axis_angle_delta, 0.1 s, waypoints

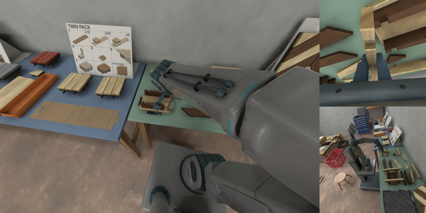R 337 189 918, 46 -11 -88, 23 97 0, 14. Base. Camera -8 168 1320, 54 14 -83, 25 -97 0

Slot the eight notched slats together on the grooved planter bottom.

position: 0.5 1.9 -0.1; rotation: 0.00 -0.02 1.00 9.6; gripper: 0.0
base: 0.0 0.0 0.0
